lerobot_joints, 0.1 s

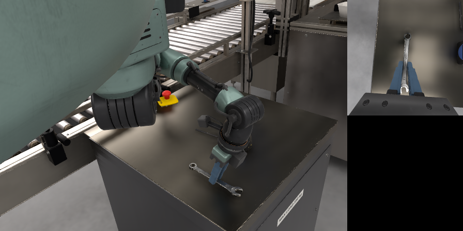R joints -47 88 113 142 -73 -98 -7, 275 -9 869, 0 34 -94, 100 -1 0, 13. Torso joints 574. Camera -175 -388 1420, 56 65 -51, 71 -70 -10
{"j1.pos": -47.2, "j2.pos": 87.6, "j3.pos": 112.9, "j4.pos": 141.7, "j5.pos": -72.8, "j6.pos": -97.9, "j7.pos": -6.7, "grip.pos": 16, "t1.pos": 574.0}

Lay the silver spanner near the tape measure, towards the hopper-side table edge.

{"j1.pos": -47.4, "j2.pos": 89.5, "j3.pos": 109.5, "j4.pos": 143.0, "j5.pos": -76.6, "j6.pos": -98.8, "j7.pos": -6.9, "grip.pos": 0, "t1.pos": 575.4}
